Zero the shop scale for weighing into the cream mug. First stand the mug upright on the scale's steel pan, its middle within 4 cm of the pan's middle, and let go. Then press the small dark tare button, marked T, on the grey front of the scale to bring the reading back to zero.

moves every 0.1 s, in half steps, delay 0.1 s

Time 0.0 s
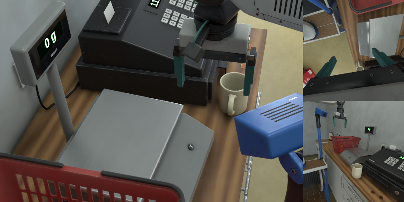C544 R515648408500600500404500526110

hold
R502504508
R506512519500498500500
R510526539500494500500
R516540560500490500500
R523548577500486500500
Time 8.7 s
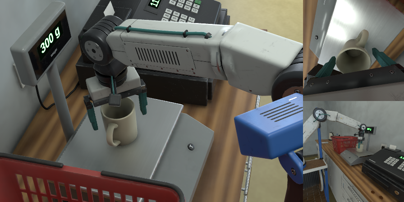C544 R464699443500600500407500464110

R541426496502500506460
R570448491503500511460
R588478488506500519500
R593508489509500522460
R589536490509500524460
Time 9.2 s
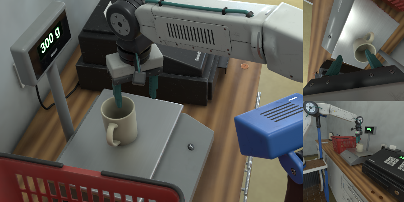C544 R481686441488599504407491464070

R583552492509500524460
R575562492510500526460
R569570492510500526460
R563576494509500524500
R555578496507500523500
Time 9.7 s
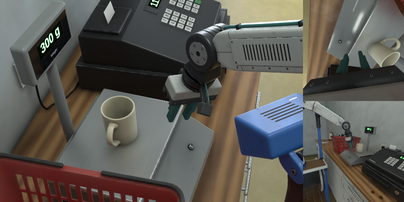C544 R502703438464592513412471462030

R541570498506500519500
R525560501506500513500
R509544502
R499528502501500502500
R498512501
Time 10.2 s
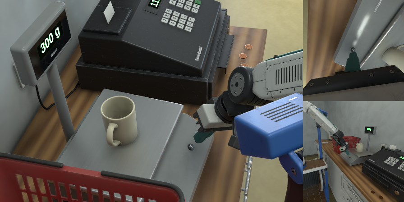C544 R510719438453586517416462461000

R500502500
hold
hold
R492508500
R486516502
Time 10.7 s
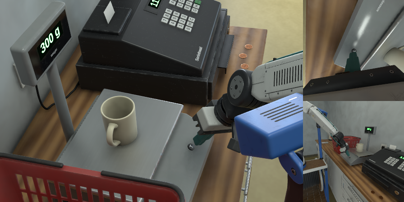C544 R509721439452586517416462461000

R489518503
R493516504
R492512502
R494508502
R496506501
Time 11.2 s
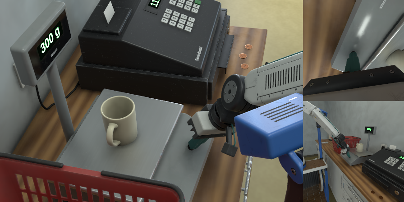C544 R506725439452586517416462461000

R498506501
R498506501
R498506501
R498504501
hold
hold
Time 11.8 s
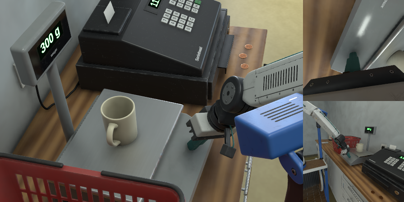C544 R506726440452586517416462461000

R506492498
R513476496500500500540
R524450491500500500540
R533428486500500500540
R538410486500500500540
R536400487500500500540
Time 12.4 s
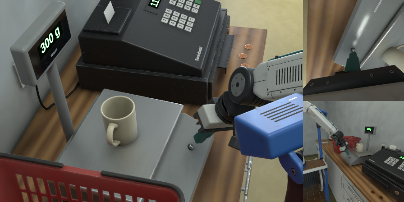C544 R512713437452586518417462461024

R530398489500500500540
R526402490500500500540
R521416494499500498531
R517432495
R511456497500500500500
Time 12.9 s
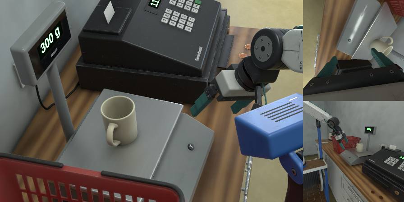C544 R520687435452586518416462461110

R507474496
R501488498
hold
hold
hold
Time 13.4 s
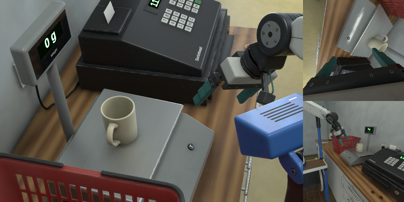C544 R521682434452586518416462461110

hold
hold
hold
hold
hold
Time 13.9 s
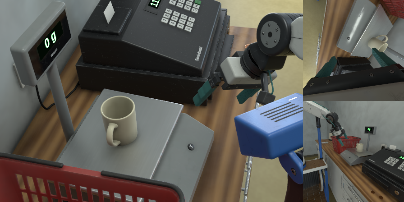C544 R521682434452586518416462461110

hold
hold
hold
hold
hold
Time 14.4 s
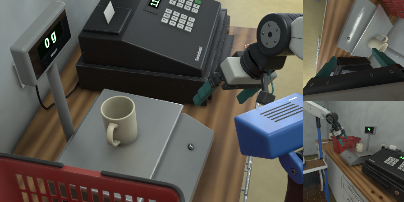C544 R521682434452586518416462461110

done
